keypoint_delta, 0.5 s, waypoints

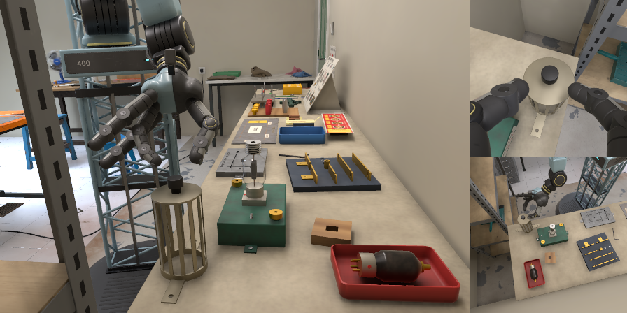R -111 181 581, 9 67 -73, -99 -1 -12, 45, tips 0 -36 176, 30 124 157, 0 33 178, -30 123 159. Base. Camera 380, -1 31 95, 100 5 0

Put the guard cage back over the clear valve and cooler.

R500530468492499498514500499t500506499i500500501m500493499r500501499 B500500500
